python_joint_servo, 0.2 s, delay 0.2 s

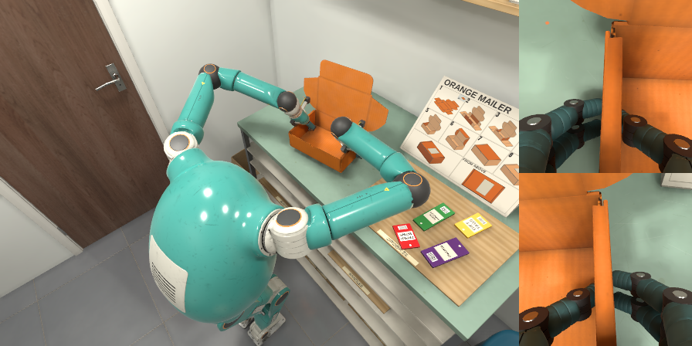R joints 105 59 -74 110 -116 80 -12, 581 -116 62, 50 0 -87, 0 -100 0, 3, tips 0 -9 142, 12 12 145, -12 12 145. L joints 118 60 -92 109 -110 68 -9, 586 124 53, 49 0 -87, 0 -100 -1, 3, tips 0 12 144, 12 -8 143, -12 -8 144. Torso joints 410. Base. Camera -218 -530 979, 40 52 -75, 69 -71 -12
right.servo_j([1.841, 1.021, -1.289, 1.922, -2.024, 1.400, -0.203])
right.gripper.move(0.003)
right.move_thumb(0.000, -0.009, 0.142)
right.move_index(0.012, 0.012, 0.145)
right.move_middle(-0.012, 0.012, 0.145)
left.servo_j([2.065, 1.053, -1.614, 1.900, -1.924, 1.192, -0.154])
left.gripper.move(0.003)
left.move_thumb(0.000, 0.012, 0.144)
left.move_index(0.012, -0.008, 0.143)
left.move_middle(-0.012, -0.008, 0.144)
torso.move(0.410)
base.move(0.000, 0.000, 0.000)

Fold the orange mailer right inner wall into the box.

right.servo_j([1.844, 1.014, -1.288, 1.920, -2.024, 1.399, -0.201])
right.gripper.move(0.000)
right.move_thumb(0.000, 0.005, 0.136)
right.move_index(0.012, -0.012, 0.132)
right.move_middle(-0.012, -0.011, 0.132)
left.servo_j([2.068, 1.050, -1.612, 1.900, -1.923, 1.191, -0.154])
left.gripper.move(0.000)
left.move_thumb(0.000, -0.007, 0.135)
left.move_index(0.012, 0.018, 0.126)
left.move_middle(-0.012, 0.012, 0.133)
base.move(0.005, -0.048, 0.036)
